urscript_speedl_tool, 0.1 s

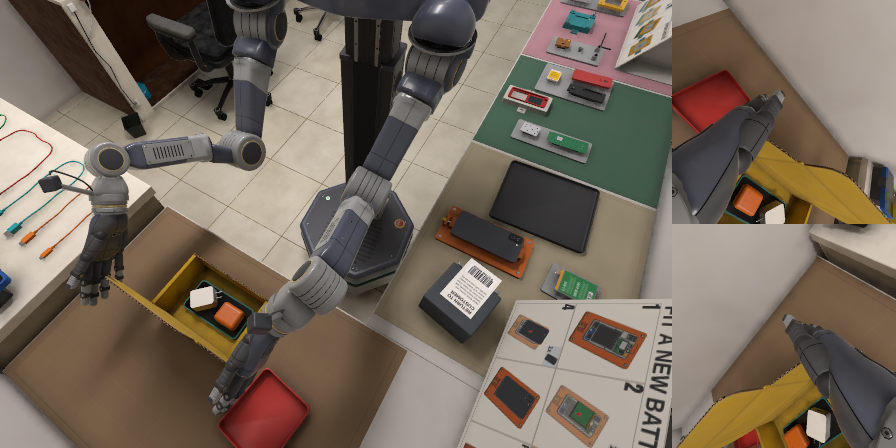R -442 608 235, 56 29 -78, -76 55 -35, 28, tips 55 104 75, 26 140 101, 4 153 102, -18 145 97, -39 120 89. L -248 607 113, -94 29 17, -2 -55 84, 29, tips 55 -104 74, 26 -143 97, 4 -153 102, -18 -145 97, -40 -124 84. Base. Camera 1639, -4 86 50, 100 5 0

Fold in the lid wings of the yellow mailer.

speedl(in_tool([0.077, 0.054, 0.100, 0.00, 0.00, 0.00]), a=5) # right
rq_move(180) # right
set_thumb([0.000, 0.000, 0.000]) # right
set_index([0.000, 0.000, 0.000]) # right
set_middle([0.000, 0.000, 0.000]) # right
set_ring([0.000, 0.000, 0.000]) # right
set_little([0.000, 0.000, 0.000]) # right
speedl(in_tool([0.074, -0.058, 0.097, 0.00, 0.00, 0.00]), a=5) # left
rq_move(178) # left
set_thumb([0.000, 0.000, 0.000]) # left
set_index([0.000, 0.000, 0.000]) # left
set_middle([0.000, 0.000, 0.000]) # left
set_ring([0.000, 0.000, 0.000]) # left
set_little([0.000, 0.000, 0.000]) # left
set_base([0.000, 0.000, 0.00])
